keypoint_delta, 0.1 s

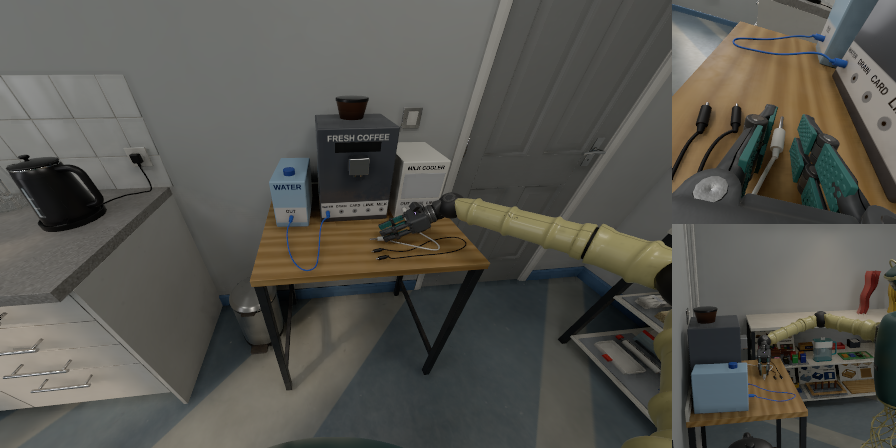R 182 501 664, -86 50 4, 5 0 100, 28. Camera 542, 0 57 82, 100 0 0

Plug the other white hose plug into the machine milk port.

R500507500499500499500500499
